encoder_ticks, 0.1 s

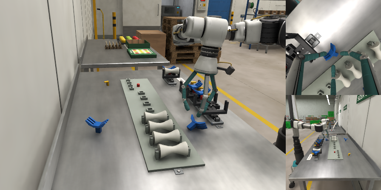R joints 87 46 -74 105 -100 97 -118, 531 -150 74, 13 -1 -99, 99 -9 13, 55, tips 0 -33 199, 29 17 200, -29 17 199. Torso joints 291. Base. Camera 1128 384 438, -52 -77 -37, -84 55 2
3035,2574,1203,3245,914,3156,704,55,0,-33,199,29,17,200,-29,17,199,291,0,0,2048

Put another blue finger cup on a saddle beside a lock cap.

3029,2574,1200,3244,908,3150,705,48,0,-28,199,24,14,200,-25,15,199,291,0,0,2048
